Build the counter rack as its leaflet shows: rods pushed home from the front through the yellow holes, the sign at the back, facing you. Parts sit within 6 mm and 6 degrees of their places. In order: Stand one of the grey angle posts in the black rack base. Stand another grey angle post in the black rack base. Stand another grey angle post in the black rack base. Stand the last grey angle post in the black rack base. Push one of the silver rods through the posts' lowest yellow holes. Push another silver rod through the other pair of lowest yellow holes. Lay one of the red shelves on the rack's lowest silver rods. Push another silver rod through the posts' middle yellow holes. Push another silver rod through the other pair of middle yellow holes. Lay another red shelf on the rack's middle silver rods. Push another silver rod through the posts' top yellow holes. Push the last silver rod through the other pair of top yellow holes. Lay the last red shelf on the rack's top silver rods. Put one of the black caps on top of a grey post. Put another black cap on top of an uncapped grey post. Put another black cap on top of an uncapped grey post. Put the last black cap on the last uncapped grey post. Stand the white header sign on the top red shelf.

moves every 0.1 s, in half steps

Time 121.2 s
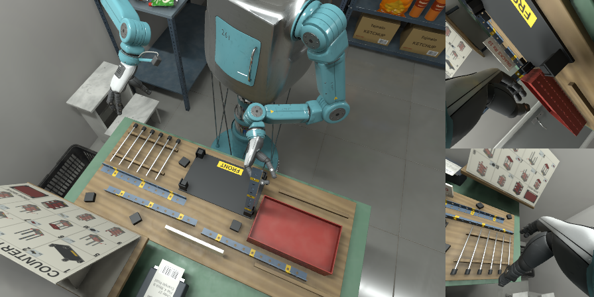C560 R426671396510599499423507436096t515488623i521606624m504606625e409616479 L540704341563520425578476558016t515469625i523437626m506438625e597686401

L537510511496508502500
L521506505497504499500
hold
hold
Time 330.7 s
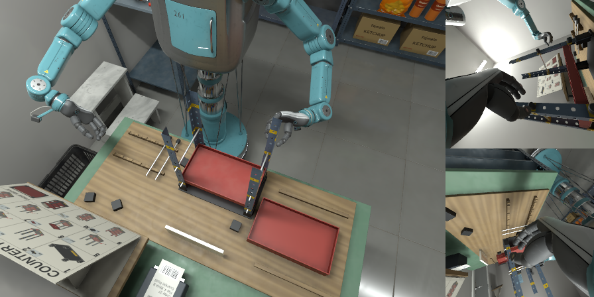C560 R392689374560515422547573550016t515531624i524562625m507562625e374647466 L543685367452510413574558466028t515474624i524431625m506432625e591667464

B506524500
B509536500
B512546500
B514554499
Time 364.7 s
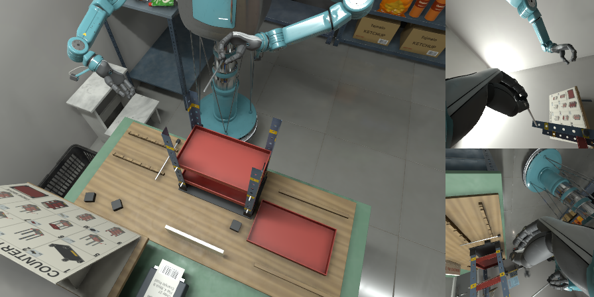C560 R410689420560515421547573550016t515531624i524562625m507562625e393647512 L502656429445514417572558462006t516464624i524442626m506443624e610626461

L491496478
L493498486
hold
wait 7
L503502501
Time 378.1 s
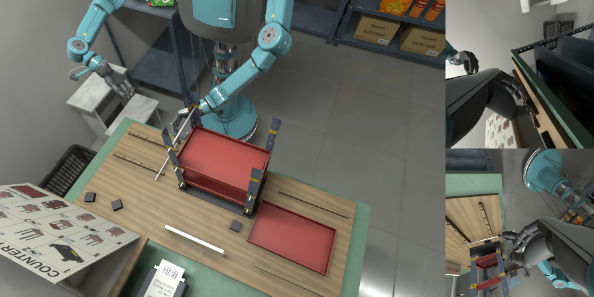C560 R410689420560515421547573550016t515531624i524562625m507562625e393647512 L457725397465546419592500461023t515472624i524433625m507434625e545651445

L488516472499500498500t501487497i499506499m499506498
L493510481t500499500i500500501m500501500
L496504491t501494499i500503500m500504500
L498502496t499507502i501498501m500497502
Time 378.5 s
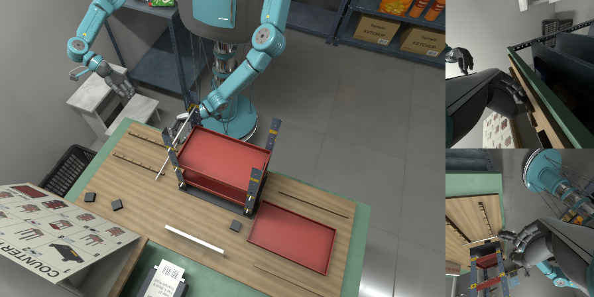C560 R410689420560515421547573550016t515531624i524562625m507562625e393647512 L456727394465546418592500461016t516467623i523435625m506437624e540653447

hold
Lt499507502
Lt500503500
Lt500494500i500506500m500505500
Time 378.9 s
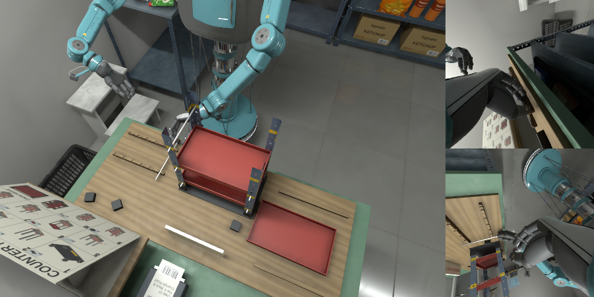C560 R410689420560515421547573550016t515531624i524562625m507562625e393647512 L456727394465546418592500461023t515472624i524435626m506435625e540653447

hold
Li500506500m500506500
Lt500495500i500506500m500505500
Lt500499500i500502500m500505500
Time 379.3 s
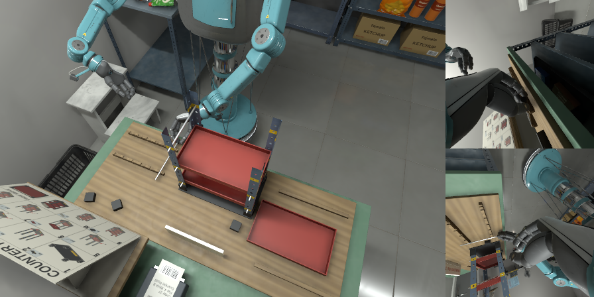C560 R410689420560515421547573550016t515531624i524562625m507562625e393647512 L456727394465546418592500461010t515467625i525441626m506441626e540653447

Li499502499m500501499
Lt501489497i498506498m500504498
Lt502480493i498509497m500507496
hold
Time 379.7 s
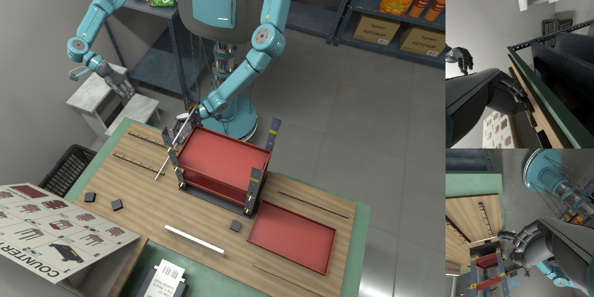C560 R410689420560515421547573550016t515531624i524562625m507562625e393647512 L456727394465546418592500461008t515465625i524442626m506442625e540653447

Lt502481493i498511496m499508496
hold
hold
Lt504483494m500508497
hold
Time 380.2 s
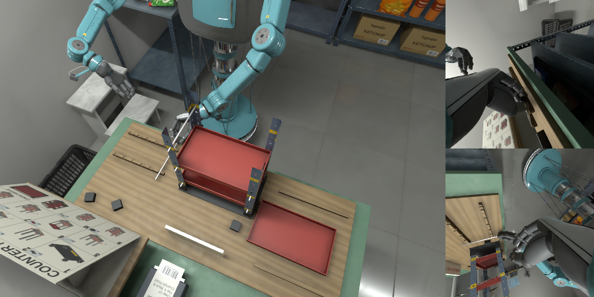C560 R410689420560515421547573550016t515531624i524562625m507562625e393647512 L456727394465546418592500461007t515464624i524442626m506443625e540653447

Lm500507497
hold
L500500500
hold
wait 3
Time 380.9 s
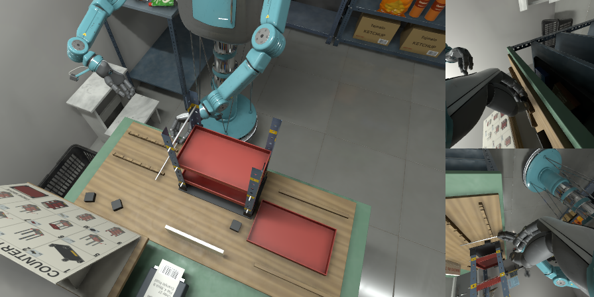C560 R410689420560515421547573550016t515531624i524562625m507562625e393647512 L456727394465546418592500461007t516465624i524442626m506443625e540653447

L500496500498502501500
L500490500493502504500
L502480499488504508500
L503474501483506511500
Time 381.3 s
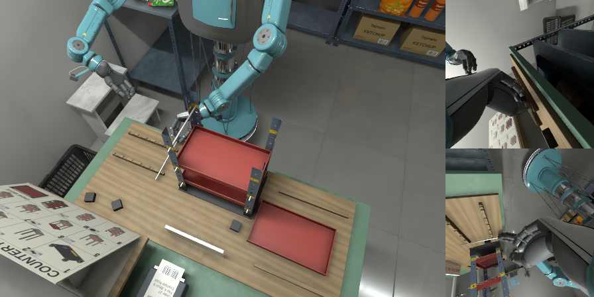C560 R410689420560515421547573550016t515531624i524562625m507562625e393647512 L456724394462540417591501459007t516464624i524442626m506443625e542653447

L504466500479506513500
L506466504479506513500
L519464511485508514500
L533464521492510515500
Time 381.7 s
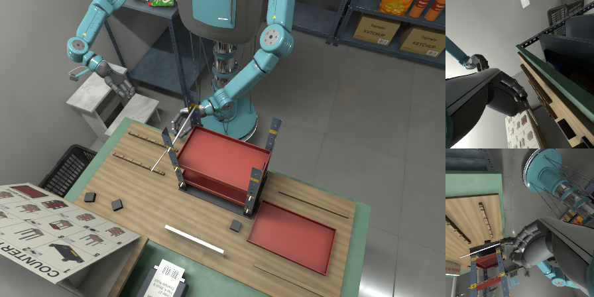C560 R410689420560515421547573550016t515531624i524562625m507562625e393647512 L458716395454525415589504454007t516464624i524442626m506444625e547653446

L556462537502510517500e574472483
L574462550508512516500e589466485
L584462556510512515500e597464492
L585464558511512513500e596464499
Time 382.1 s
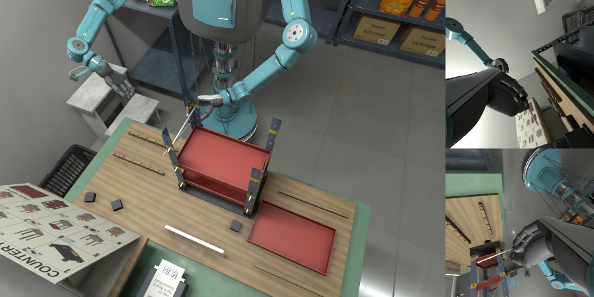C560 R410689420560515421547573550016t515531624i524562625m507562625e393647512 L473708406445524420584516448007t516464624i524442626m506444625e565646443

L588464559510510511500
L590464558509510509500e600472521
L592464554508510507500e598470529
L592464550506508508500e598470538
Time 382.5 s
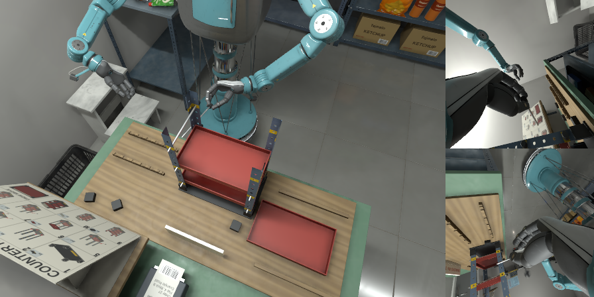C560 R410689420560515421547573550016t515531624i524562625m507562625e393647512 L492700418439526425579524444007t516464624i524442626m506444625e586639447

L593462543505504506500e595470546
L596460535e591464553
L598456520501500502500e589460561
L598454509499498503500
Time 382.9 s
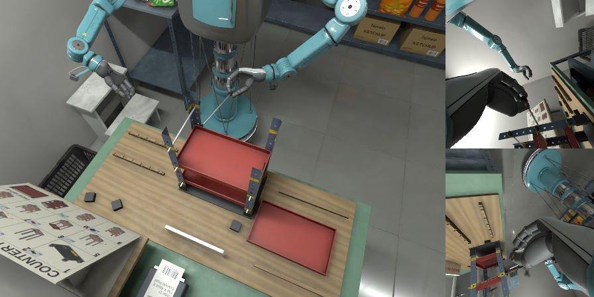C560 R410689420560515421547573550016t515531624i524562625m507562625e393647512 L512691425438526426578527444007t516464624i524442626m506444625e606632458

L598450495496496502500
L597448487495494498500
L594446478494492496500
L589444473491492496500
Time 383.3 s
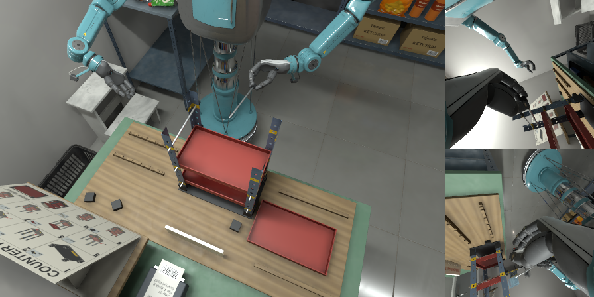C560 R410689420560515421547573550016t515531624i524562625m507562625e393647512 L532679422442523422581524447007t516464624i524442626m506444625e620623474

L587440468490492494500
L582438463490492489500
L579434461491490487500
L574432461494490483500
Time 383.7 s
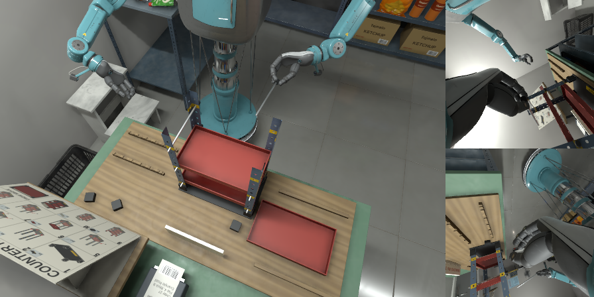C560 R410689420560515421547573550016t515531624i524562625m507562625e393647512 L550666415449523417586513450007t516464624i524442626m506444625e627617490

L562436462496490482500
L546444463496492482500
L524462463496494488500
L506480463499496494500
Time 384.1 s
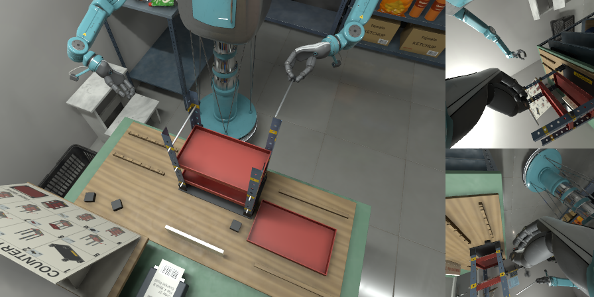C560 R410689420560515421547573550016t515531624i524562625m507562625e393647512 L558656407456526414589502455007t516464624i524442626m506444625e628612495

L493492468499498498500
L490498476
L494500487
hold
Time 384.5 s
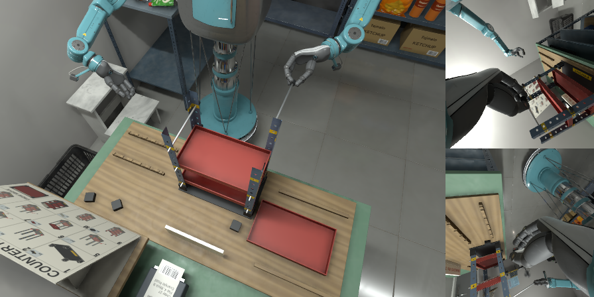C560 R410689420560515421547573550016t515531624i524562625m507562625e393647512 L557655403456526414589502455007t516464624i524442626m506444625e627613491

hold
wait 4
L499498498502500499500
L497498495504498498500
L496498491507496496500
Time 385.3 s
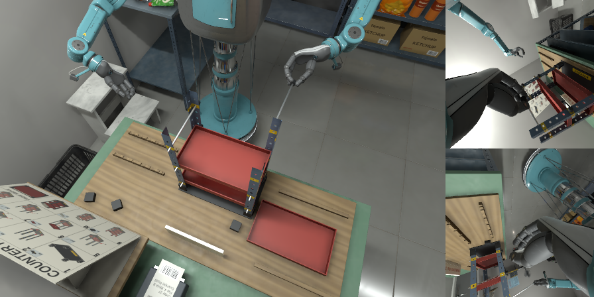C560 R410689420560515421547573550016t515531624i524562625m507562625e393647512 L557655402457528414590502456007t516464624i524442626m506444625e627613491

L495496489509496496500
L496496491509498496500
L497498495505498497500
L498500496504498498500
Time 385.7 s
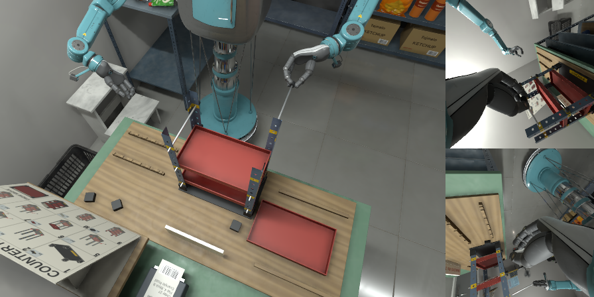C560 R410689420560515421547573550016t515531624i524562625m507562625e393647512 L556655400460534415591502458007t516464624i524442626m506444625e627612489

hold
hold
hold
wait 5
L499498498
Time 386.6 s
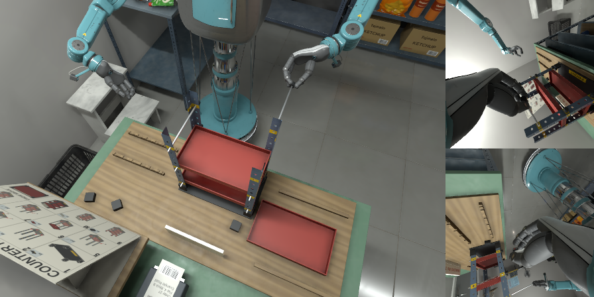C560 R410689420560515421547573550016t515531624i524562625m507562625e393647512 L556655400460534415591502458007t516464624i524442626m506444625e626612489

L496498493
L495500489
L495502489
L495500489
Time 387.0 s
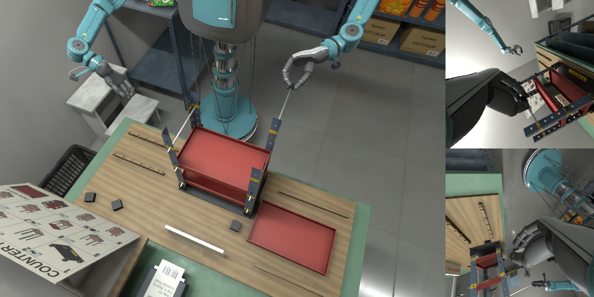C560 R410689420560515421547573550016t515531624i524562625m507562625e393647512 L555655398460535415591502458007t516464624i524442626m506444625e626613488

L495498489
L495500489
L496500491
L497500495
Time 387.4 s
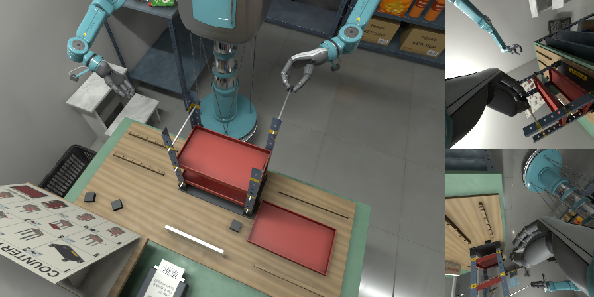C560 R410689420560515421547573550016t515531624i524562625m507562625e393647512 L554655396460534415591502458007t516464624i524442626m506444625e625613485

hold
hold
L496500491
L491500482
L485500465
